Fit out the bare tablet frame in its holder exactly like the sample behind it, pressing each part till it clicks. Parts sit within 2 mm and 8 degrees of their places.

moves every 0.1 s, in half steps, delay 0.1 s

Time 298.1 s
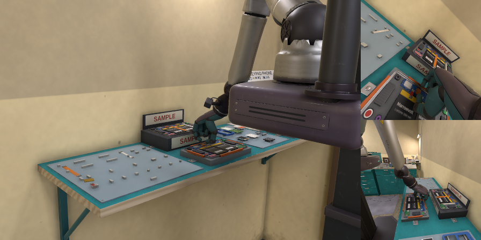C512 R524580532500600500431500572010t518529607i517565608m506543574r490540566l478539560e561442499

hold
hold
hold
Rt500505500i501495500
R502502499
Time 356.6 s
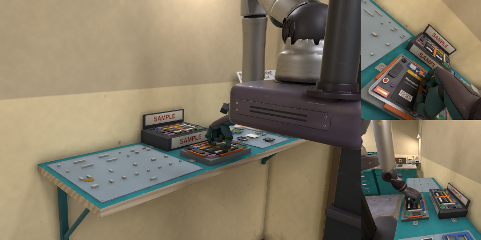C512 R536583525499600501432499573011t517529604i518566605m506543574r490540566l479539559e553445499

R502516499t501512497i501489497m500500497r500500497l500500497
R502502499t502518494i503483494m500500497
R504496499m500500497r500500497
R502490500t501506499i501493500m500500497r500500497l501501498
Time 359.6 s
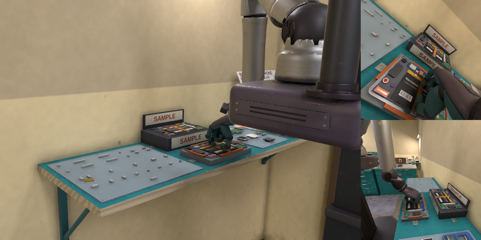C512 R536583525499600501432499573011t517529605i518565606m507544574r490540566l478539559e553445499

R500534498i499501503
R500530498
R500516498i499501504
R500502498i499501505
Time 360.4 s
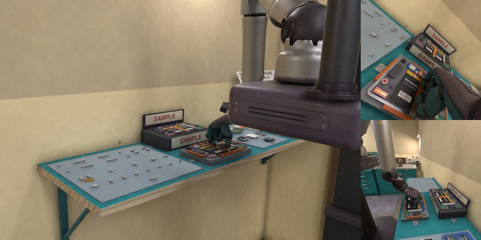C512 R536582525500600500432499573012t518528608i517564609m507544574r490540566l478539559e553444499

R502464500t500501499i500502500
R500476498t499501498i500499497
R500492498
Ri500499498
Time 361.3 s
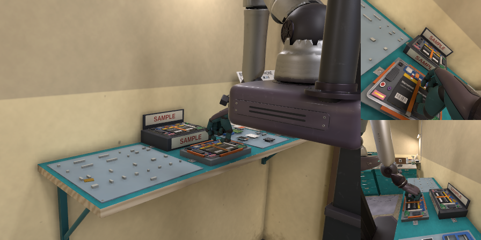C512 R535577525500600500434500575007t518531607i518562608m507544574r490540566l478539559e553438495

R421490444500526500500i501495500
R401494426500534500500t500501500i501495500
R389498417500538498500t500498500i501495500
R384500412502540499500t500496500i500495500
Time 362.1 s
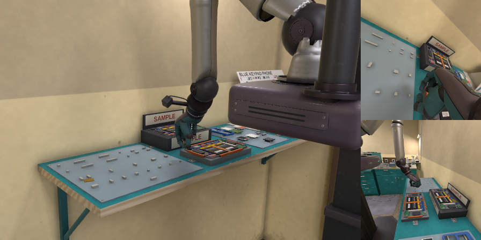C512 R499576499500600500470500595000t518535605i520552606m507544574r490540565l479539559e508437464

R397504423500536500500t500503501m500500501r500500501
R404504429500534500500t500501502l500500501e431522345
R408504432500532502500t500503501e458518393
R411502433500530502500t500505500e480510446
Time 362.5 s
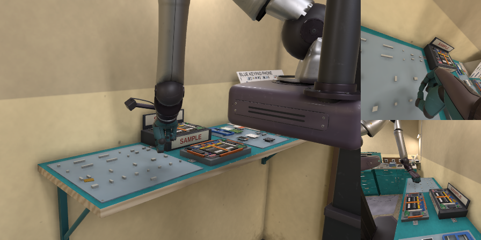C512 R482577487500600501490499599000t518538607i519551608m507544574r490540566l479539560e496440439

R408504430500534502500t500505500
R399506424500538500500t501510493i502490493m500500498r500500498l500500499
R391508415498540500500t501505496i501494496m500500497r500500497l501500497
R386510410498542500500t501501498i501497498m500500497
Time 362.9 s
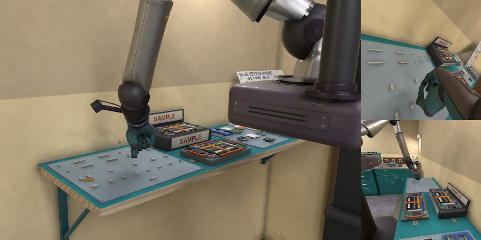C512 R464578475500600501511499599000t517541606i519551607m507544573r490540565l479539559e493444437

R393510416498540500500i500498499m500500497r500500497l501500497
R401512424498536500500t500501499i500499499m500500497r500500497l500500498e466564486
R424512440498528500500m500500497
R447514456498520500500r500501498l500501499
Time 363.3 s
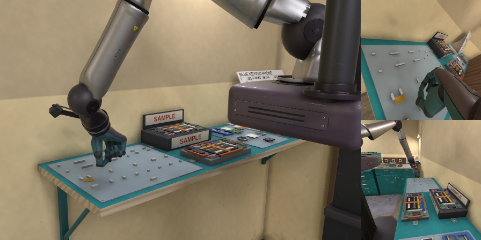C512 R447580461501600501532499595000t517539606i519551607m507544569r490540561l479539555e488454436

R471512474l500501499
R488508489500506502500
hold
hold
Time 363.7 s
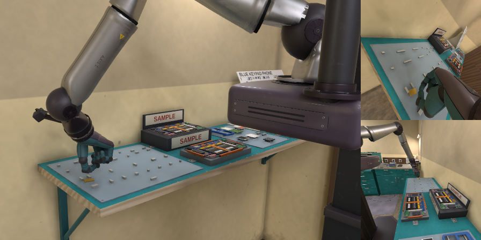C512 R443582458501600500537500593000t517539606i519551607m507544568r491541560l479540555e486458435

R502498500
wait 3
R504496501
hold
hold
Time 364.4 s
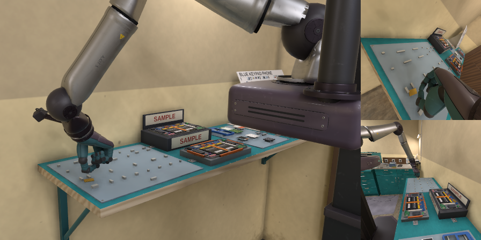C512 R443581458500600500537500593000t517539606i519551607m507544568r491541560l479540555e486458435

hold
hold
R502498500
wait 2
R504508501
R504518501
R504526501
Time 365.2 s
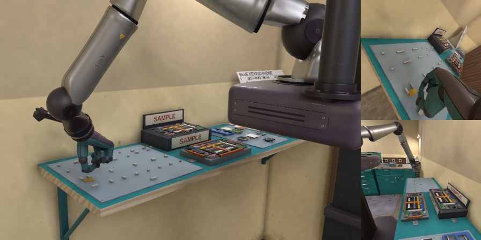C512 R443582458500600500537500593000t517539606i519551607m507544568r491541560l479540555e486459435

R501524502
R502522500t500501499
R502518500
R504514501
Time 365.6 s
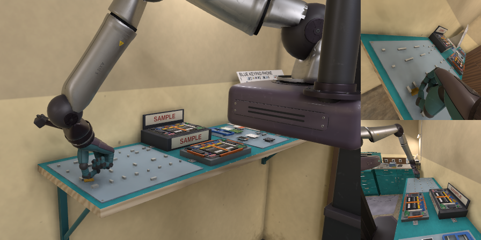C512 R443586459500600500537500593000t517539606i519551607m507544568r491541560l479540555e484462435

R504510501
R506504501
R510500500i500499500
R516500500
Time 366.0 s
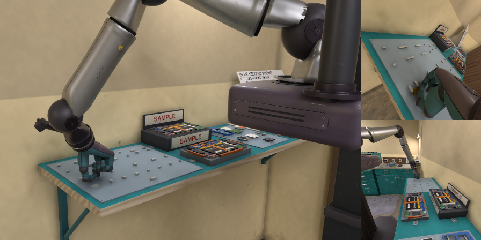C512 R443588459500600500537500593000t517539606i519551606m507544568r491541560l479540555e484463435

R523500499
R527500500
R527500500
R523500499
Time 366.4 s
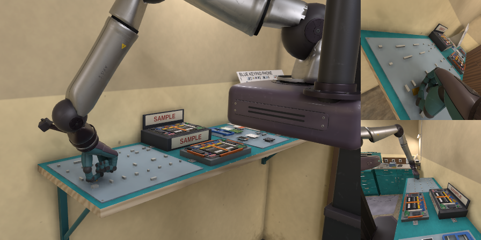C512 R446588459500600500537500593000t517539606i519551607m507544568r491541560l479540555e485461435

R516500500
hold
hold
R504494499
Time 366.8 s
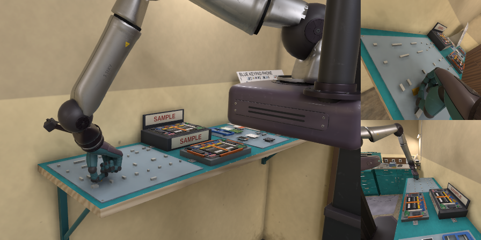C512 R448588459500600500537500593000t517539606i519550607m507544568r491541560l479540555e485460435

R504486499
R502480500
R502480500e504486493
R502486500e503490495
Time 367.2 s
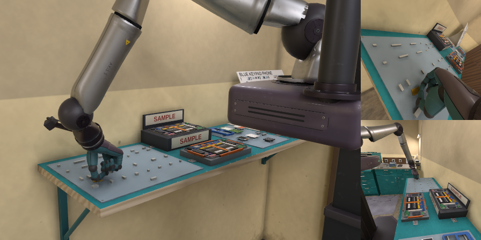C512 R449586459500600500537500593000t517539606i519551607m507544568r491541560l479540555e486458435

hold
hold
hold
R502496500500490500500
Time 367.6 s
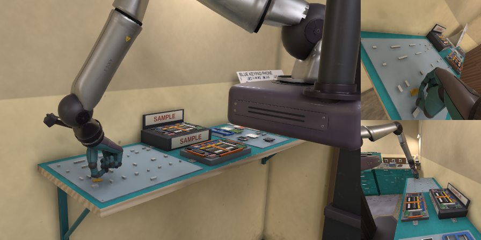C512 R449585459500600500537500593000t517539606i519551607m507544568r491541560l479540555e486457435

R502494500500480500500t501499500i500503500m500500501r499500501l500499501
R500492500500462500500t500493502i498510501m499500502r500500502l501499503
R500492502500444500500t500489502i498515501r500498503l500499504
R499490504500430502500t500490502m500500502r500499503l500499504e513466474
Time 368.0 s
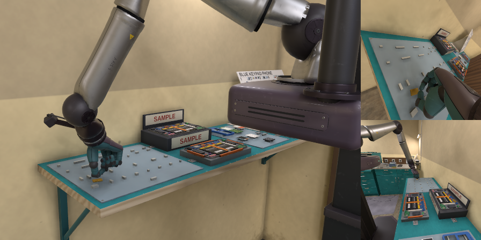C512 R448584459500600500519500598003t517533607i518560608m506544570r490540562l479539557e487454433

R499488504500422502500t500494500i499507500m500500502l500500502
R500488502500422502500t500498499m500500502r500500502l500500501
R500490502500430500500m500500503r500501502
R502492500500448500500
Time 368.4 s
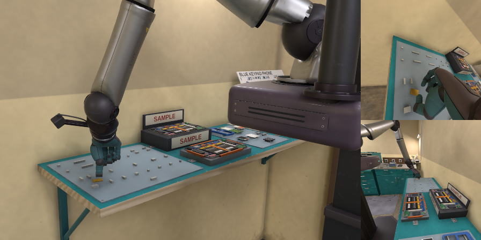C512 R447583460500600500474500597012t517528607i517567608m506544572r490539565l478539559e489449429

R502496500500466500500i500499500
R502496499500482500500
R502498500
hold
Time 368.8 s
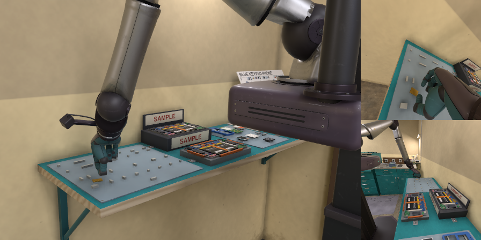C512 R447582460500600500460500591012t517528606i517566608m506544574r490540566l478539559e490447427

hold
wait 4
R500510498
R499522498500498500500
R499530498
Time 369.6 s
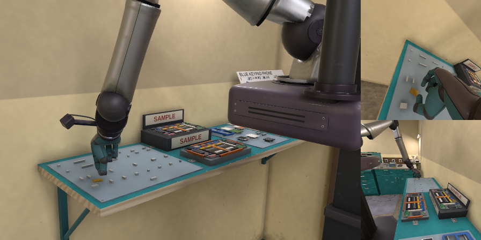C512 R447583460500600500460500591012t517528606i517566608m506544574r490540566l478539559e489449427

R500528498e486528488
R502522500
R504516501
hold
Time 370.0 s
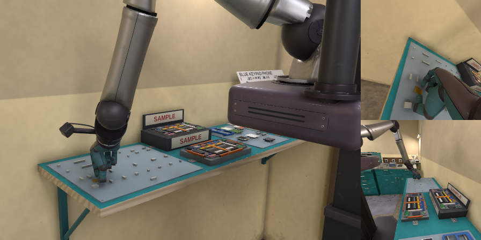C512 R447588459500600500459500591012t517528606i517566608m506544574r490540566l478539559e487453425

hold
hold
Rt500505500i500495500
hold
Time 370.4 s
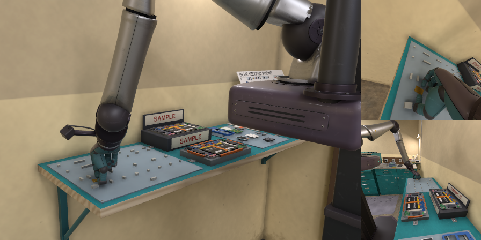C512 R447589460500600500459500591011t517528607i518565607m506544574r490540566l478539559e487453425

hold
R502500499i500496501
Rt500502500i500496501
Ri500496501
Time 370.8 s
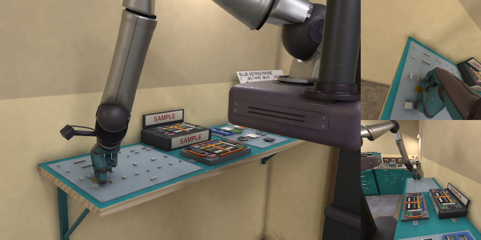C512 R447588460500600500459500591004t517532607i518559608m506544574r490540566l478539559e487453425

Rt500499499i500499499
Rt501502498i501497498m500500498r500500498l501500498
Rm500500497r500500497
R502496499t501504498i501496499m500500497l501500497
R502490499m500500497r500500497
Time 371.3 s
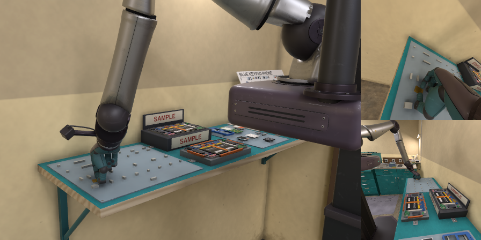C512 R447589460500600500459500591004t518532606i519559607m506544572r490540564l479539558e487453425

R502484499m500500497r500500497l500500498
R502478500t499503499m500500497r500500497l500500498
R504474501m500500497r500500497l500500498
R504472501
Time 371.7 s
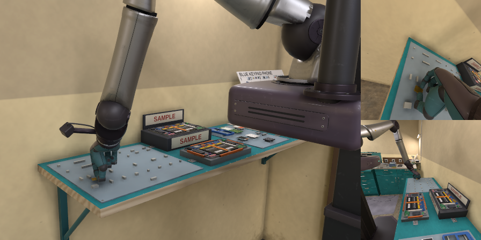C512 R447586460500600500459500591004t518533606i519559608m506544568r490540561l479539555e488451426

R504478499t500503498m500500497r500501498l500501498
R502488499
hold
Rm500501499r499501499l500501499
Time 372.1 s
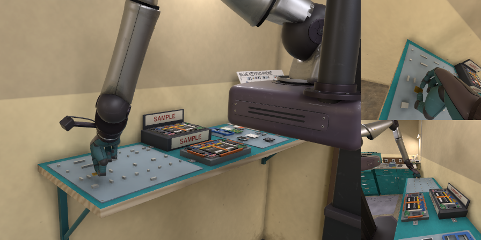C512 R447583459500600500459500591004t517533607i519559608m506544565r490541559l479540553e489448426

hold
hold
R514492512
R529488526500498502500
R554484550501496502500
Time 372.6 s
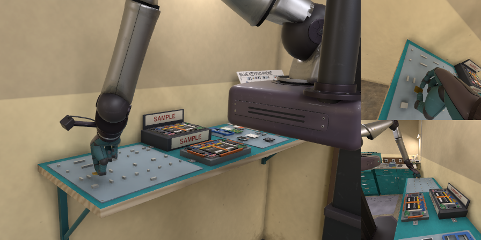C512 R448582461500600500459500591004t518533607i519559608m506545564r490541558l478541552e490447426

R578486569500494500500
R598488588500492500500
R609488601500490500500
R618492607500490500500
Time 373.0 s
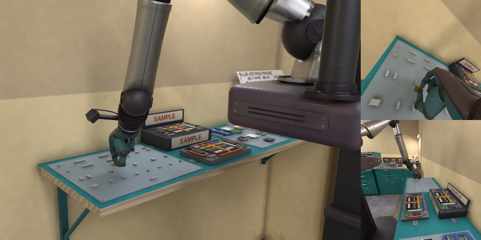C512 R463580475500600500455500589004t518533607i519559608m506545564r490541558l478541552e493443437

R618492607500490500500
R618494605500490500500
R618494605500490502500
R618494607500490502500
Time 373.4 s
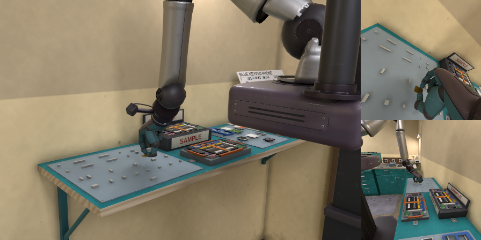C512 R480579491500600500451500587004t518533607i519559608m506545564r490541558l478541552e501441456

R618496607500490500500
R618496607500490500500
R618498607500490500500
R620498608500490500500
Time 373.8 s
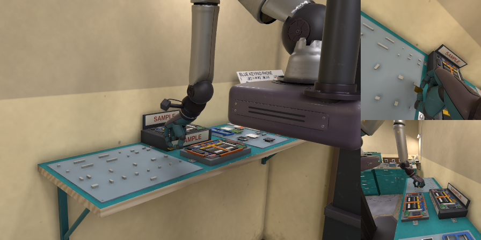C512 R501579512500600500445500584004t518533607i519559608m506545564r490541558l478541552e523440482

R619498610500490500500
R619500610500490500500
R618500607500490500500
R610502597500490500500
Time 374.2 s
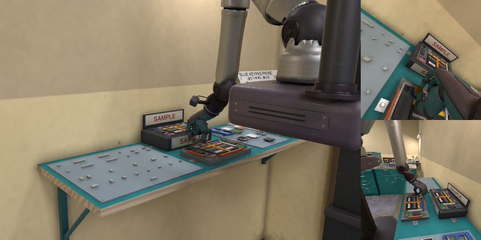C512 R521579530500600500440500580004t518533607i519559608m506545564r490541558l478541552e547441495

R596504586
R573508563502494500500
R548510541
R524508520
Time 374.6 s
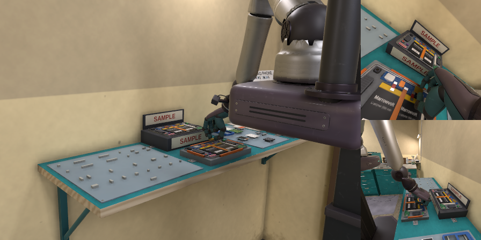C512 R535580543499600500437500578004t518533607i519559608m506545564r490541558l478541552e566445500

hold
hold
R500498498500500500500
R500498498t501502499i501495497r500501499
hold
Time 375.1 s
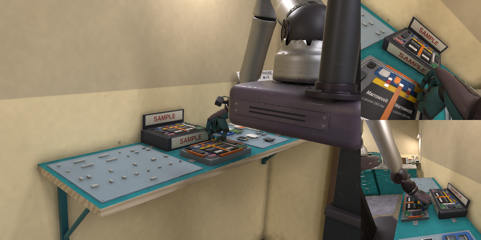C512 R536581544499600500437499578004t518533607i519559608m506545564r490541558l478541552e568446501

hold
hold
hold
R499498496
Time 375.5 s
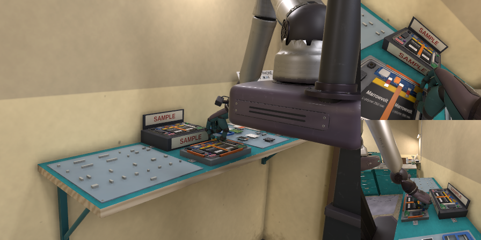C512 R536581544499600500437500578005t519532607i519559608m506545564r490542557l478541552e568445501

hold
hold
R499500498
hold
hold
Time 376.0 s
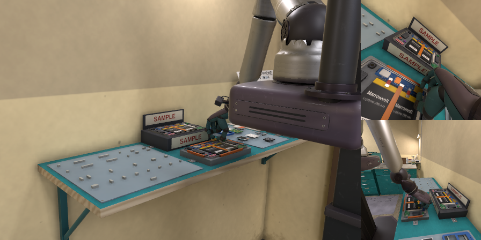C512 R536581544499600500437500578005t519532607i519559608m506545564r490542557l478541552e568445501

hold
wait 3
R500502498500494500500
R501504496500488500500
R500506498500488500500
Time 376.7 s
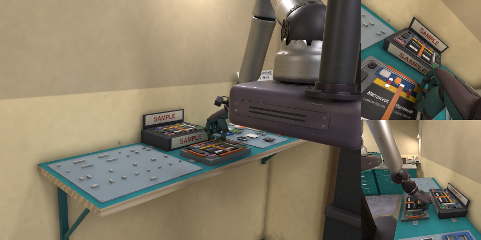C512 R535581544500600500436500577005t519532607i519559608m506545564r490542557l478541552e569446501

R500506498
hold
hold
hold
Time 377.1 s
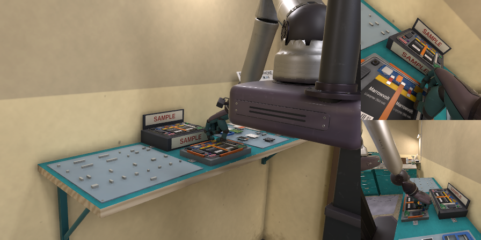C512 R535582544500600500432500574005t519532607i519559608m506545564r490542557l478541552e571447502

hold
Rt500502499i500498499
Rt499500500i500499500
Rt500498500i500502500
Rt500495501i500504500
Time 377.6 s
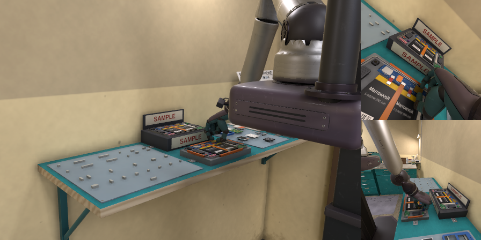C512 R535582544500600500432500574005t518532607i519559608m506545564r490542557l478541552e571447502

Rt500496500i499505500
Rt500499499i499504500m500499505r500500502l500499502
Rm500500506r500498506l501497503
Rt499501499m500500506l501498505
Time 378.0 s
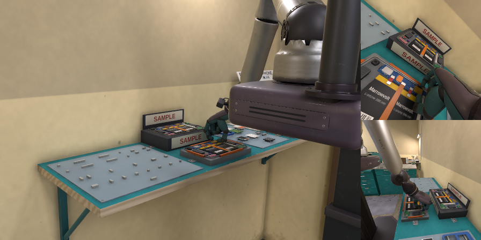C512 R535582544500600500432500574010t518529607i518564608m506544568r490542559l478540554e571447502

Rm500500505r500500504
Rm500499504r500501503l500500503
R500494498r500500502l500500503
R500490498r500500502l500500502
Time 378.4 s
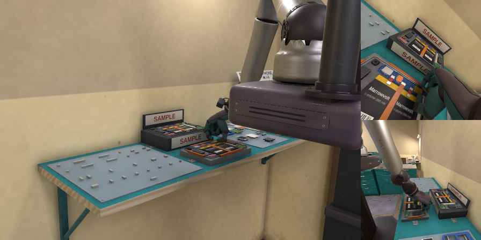C512 R535582544500600500432500574010t517529606i518564608m506544573r490541564l479539558e571447502

R500482498m500500501
R501474496r500499501
R501474496r500499501
hold
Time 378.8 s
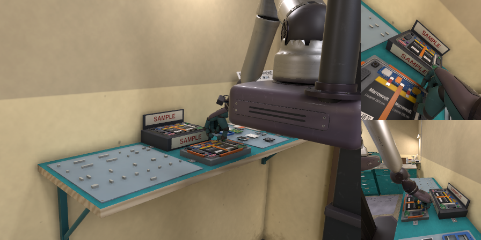C512 R535579543500600500433500574010t517529606i518564608m506543574r490540566l478539559e572444500

hold
hold
hold
Rt500505500i500495500
R500502498
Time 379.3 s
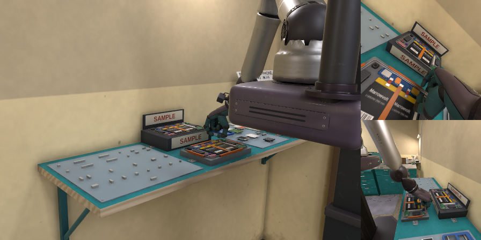C512 R535578543500600500432500574009t517530606i518563608m506543574r490540566l478539559e572444500

R499506498i500495500
R497510497t500502500
R497510495500500498500t500501500
R497510495t500498500
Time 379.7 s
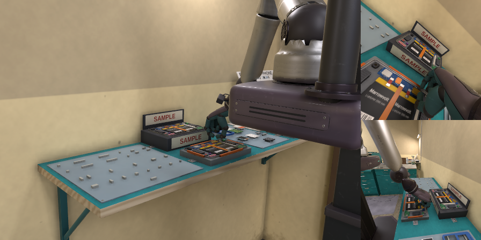C512 R535580543500600500432500574002t517534606i518559608m506543574r490540566l478539559e571445500

R499508496t501504497i502493497m500500499r500500499l500501499
R499506496t500502500i500499500m499500500r500500501l501500500
Rt501507497i501494497m500500499r500500499l501500499
Rt500500502i499503502m500500501r500500501l500500501
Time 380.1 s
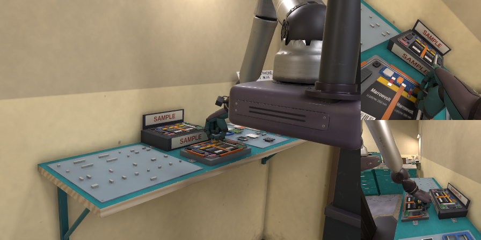C512 R535581543500600500432500574000t518537605i519555607m506543574r490540566l479539559e569446501

R500500498i499503501l500500501
Rt499497502m500500501
hold
hold
